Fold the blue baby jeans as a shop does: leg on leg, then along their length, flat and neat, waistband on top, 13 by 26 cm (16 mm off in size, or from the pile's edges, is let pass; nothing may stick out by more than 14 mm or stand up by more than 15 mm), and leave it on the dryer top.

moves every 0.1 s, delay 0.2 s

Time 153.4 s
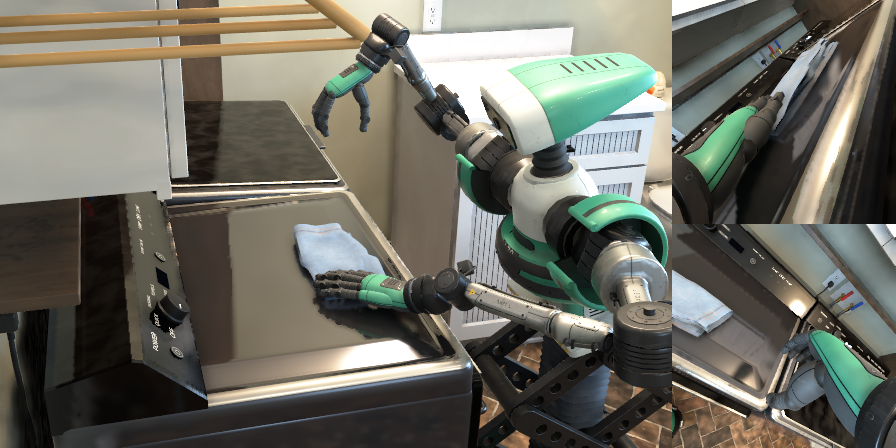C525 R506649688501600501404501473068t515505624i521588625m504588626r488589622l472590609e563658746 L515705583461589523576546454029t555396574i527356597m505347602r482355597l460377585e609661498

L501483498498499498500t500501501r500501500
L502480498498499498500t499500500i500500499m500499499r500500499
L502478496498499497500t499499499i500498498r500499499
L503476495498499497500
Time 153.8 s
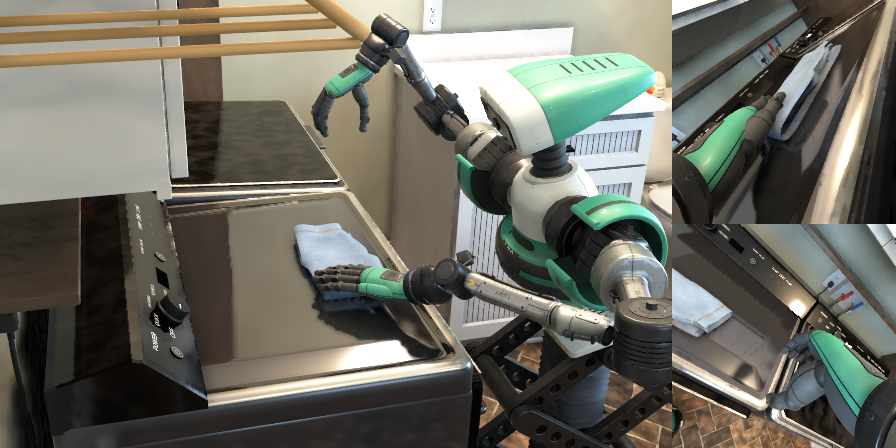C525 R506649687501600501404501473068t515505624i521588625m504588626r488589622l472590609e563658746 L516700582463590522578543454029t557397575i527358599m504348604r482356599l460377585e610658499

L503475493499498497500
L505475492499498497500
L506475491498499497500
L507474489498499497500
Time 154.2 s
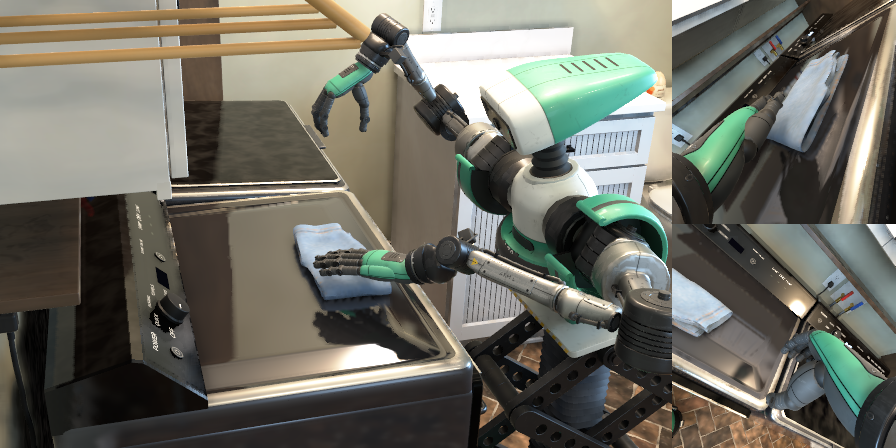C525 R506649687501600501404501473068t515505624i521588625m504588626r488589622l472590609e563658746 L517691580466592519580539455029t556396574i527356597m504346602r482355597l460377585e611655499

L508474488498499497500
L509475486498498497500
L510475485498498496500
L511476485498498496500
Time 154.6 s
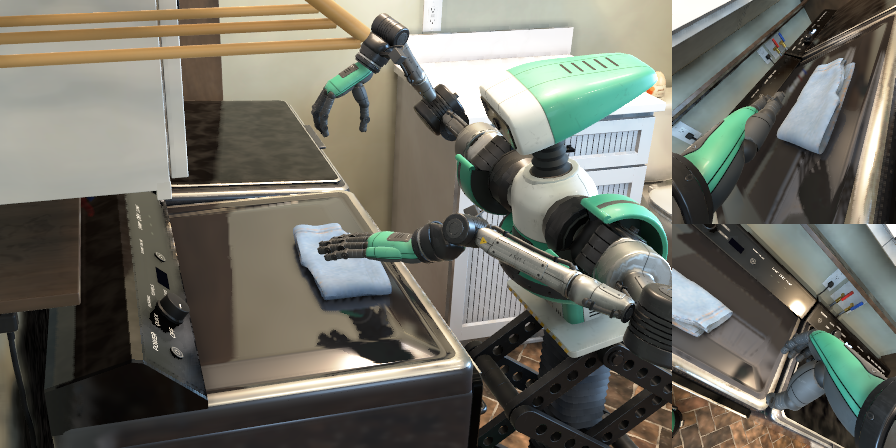C525 R506649687501600501404501473068t515505624i521588625m504588626r488589622l472590609e563658746 L520681576470594516583534455029t556396574i527356597m504346602r482355597l460377585e615653499

L512477484498499496500
L512478483498499497500
L513478483498499497500
L514480483498498497500
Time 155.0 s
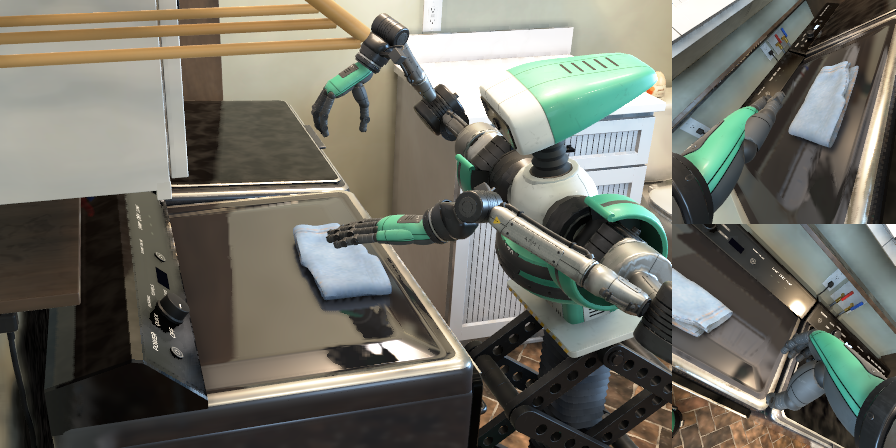C525 R506649687501600501404501473068t515505624i521588625m504588626r488589622l472590609e563658746 L524671570474596513585529457029t556396574i527356597m504346602r482355597l460377585e619653499

L515482483498498496500
L515484483
L514485484499499497500
L514487485498499497500
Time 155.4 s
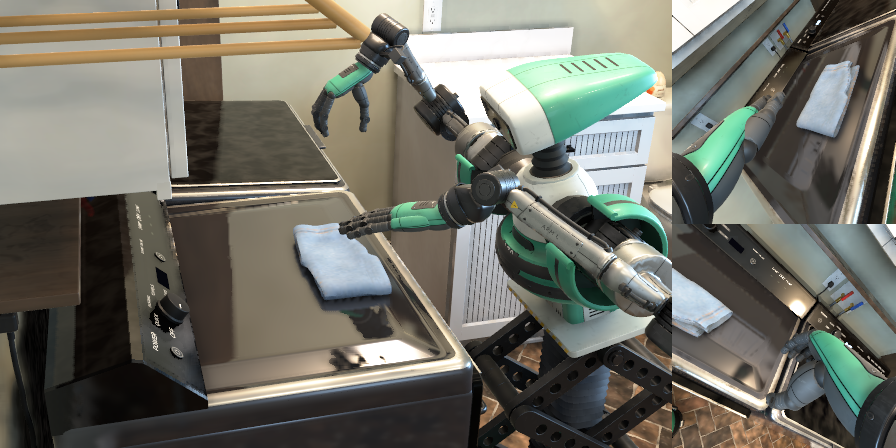C525 R506649687501600501404501473068t515505624i521588625m504588626r488589622l472590609e563658746 L530663563478597510587524458029t556396574i527356597m504346602r482355597l460377585e623654499

L514488486498499497500
L513490487499499497500
L512491488499499497500
L512493490499499498500
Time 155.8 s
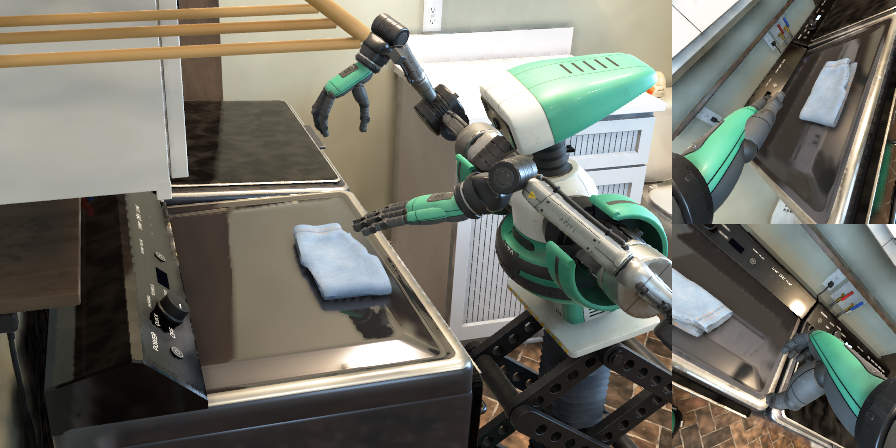C525 R506649687501600501404501473068t515505624i521588625m504588626r488589622l472590609e563658746 L536658557482598508589520459029t556396574i527356597m504346602r482355597l460377585e627656499

L510494491499499498500
L507497495
hold
L500500500
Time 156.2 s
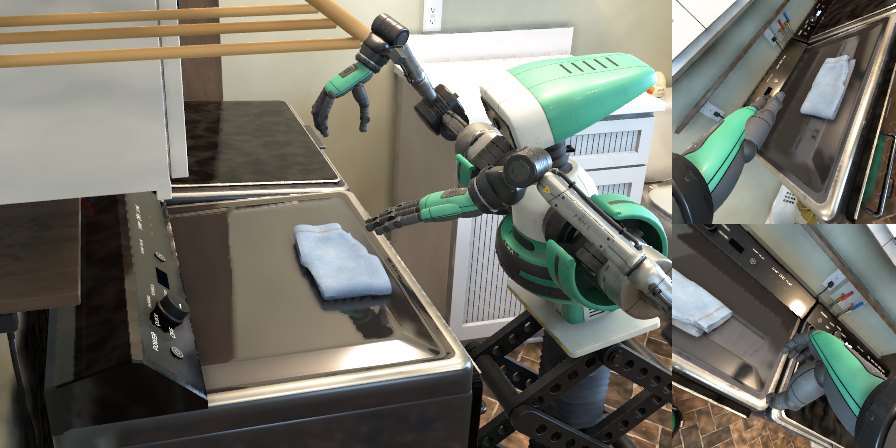C525 R506649687501600501404501473068t515505624i521588625m504588626r488589622l472590609e563658746 L541655552484599507590517460029t556396574i527356597m504346602r482355597l460377585e629657499

hold
hold
hold
hold
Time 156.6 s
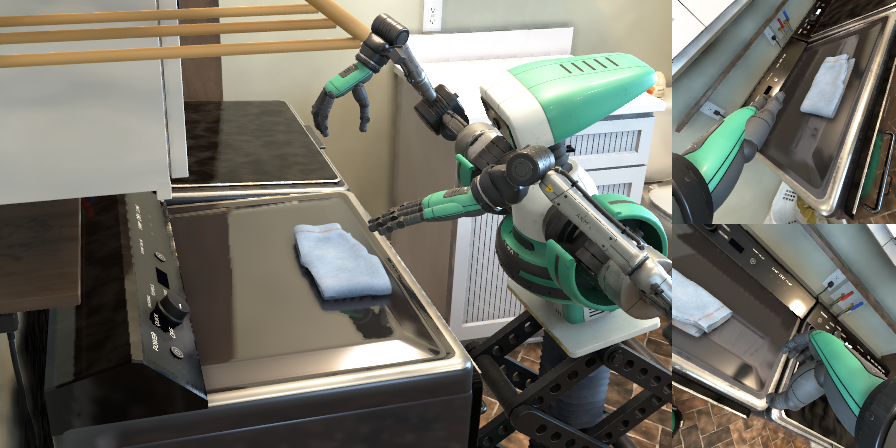C525 R506649687501600501404501473068t515505624i521588625m504588626r488589622l472590609e563658746 L542655552485599507590516460029t556396574i527356597m504346602r482355597l460377585e629657499

Lt510508504i499505505m500502502r500501500
Lt522533521i497512513m500510509r501506506l501501501
Lt514562538i495527522m500525518r503514513l504505506
Lt480585545i495527520m500538519r504521516l508512513
Lt441585529m500534512r504523515l509514513
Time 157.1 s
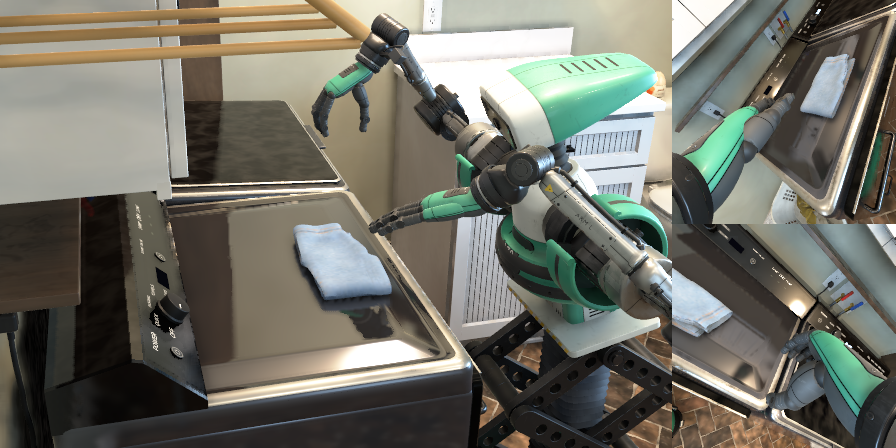C525 R506649687501600501404501473068t515505624i521588625m504588626r488589622l472590609e563658746 L542655552485599507590516460040t573414586i525364606m504353609r483359601l461378586e629657499

Lt450556512i499514506m500521505r502523511l507510508
Lt467529498r501516507l504506505
Lt488511497i500505502l502503502
Lt493504499m500501500
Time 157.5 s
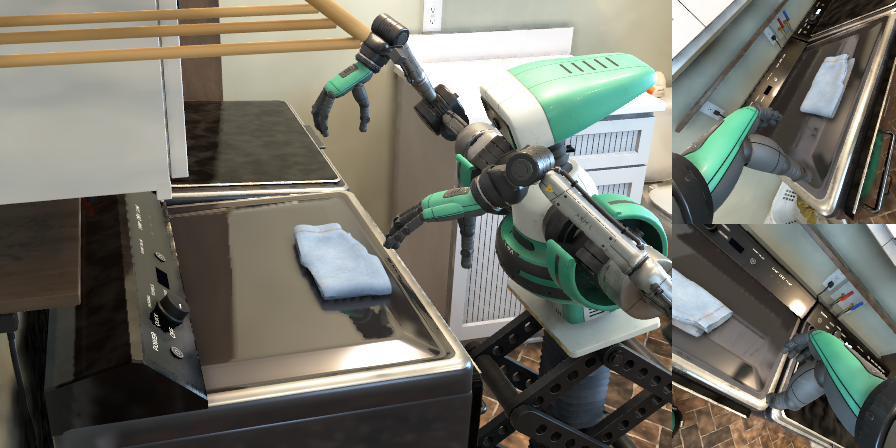C525 R506649687501600501404501473068t515505624i521588625m504588626r488589622l472590609e563658746 L542655552485599507590516460096t524506625i521392623m504392625r487388620l471394601e629657499

hold
Lt499500500
hold
hold
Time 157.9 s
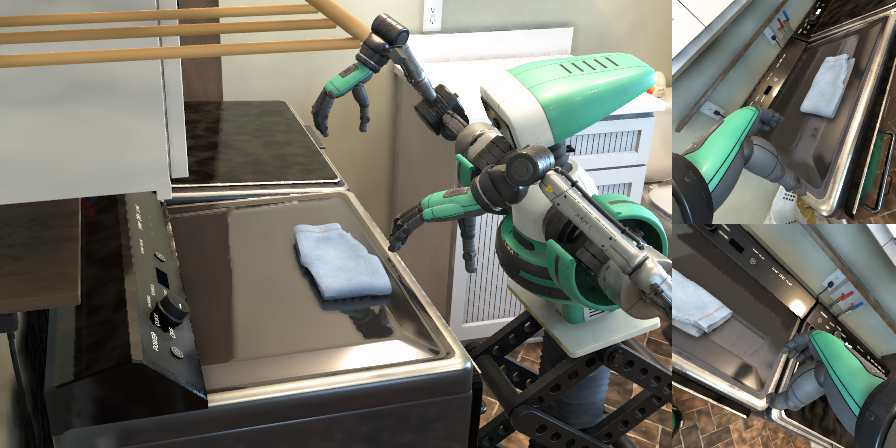C525 R506649687501600501404501473068t515505624i521588625m504588626r488589622l472590609e563658746 L542655552485599507590516460096t515512623i521394624m504393625r487393622l472396602e629657499

hold
hold
hold
hold
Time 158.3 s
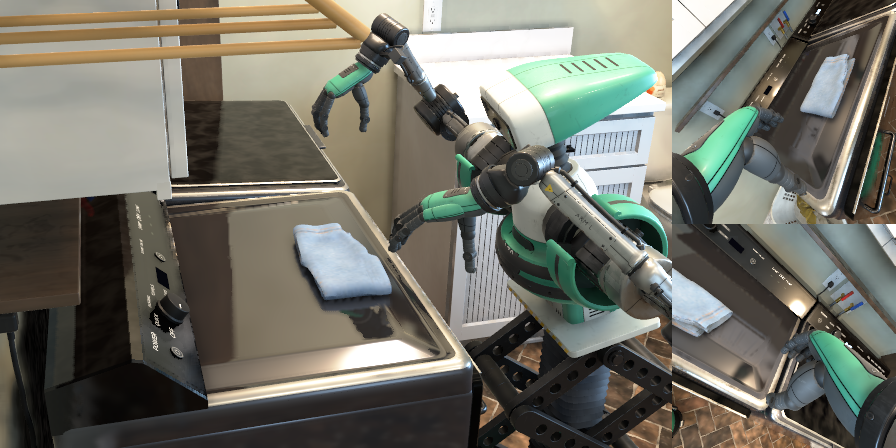C525 R506649687501600501404501473068t515505624i521588625m504588626r488589622l472590609e563658746 L542655552485599507590516460096t515512623i521394624m504393625r487393622l472396602e629657499

hold
hold
hold
hold
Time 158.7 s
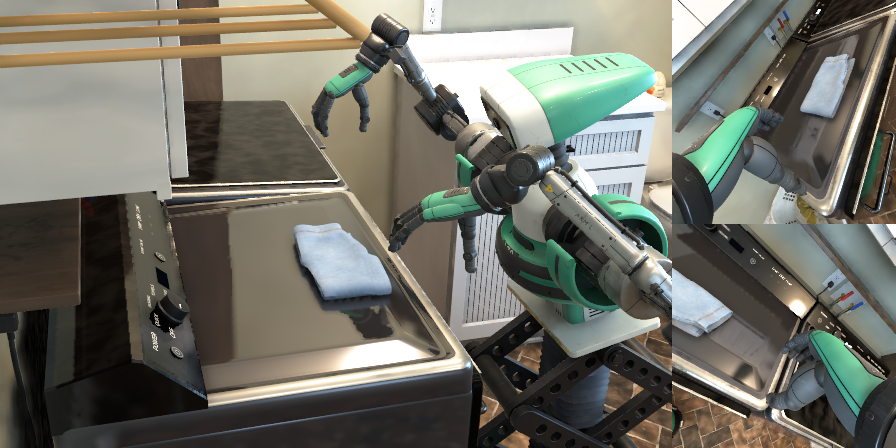C525 R506649687501600501404501473068t515505624i521588625m504588626r488589622l472590609e563658746 L542655552485599507590516460096t515512623i521394624m504393625r487393622l472396602e629657499

done
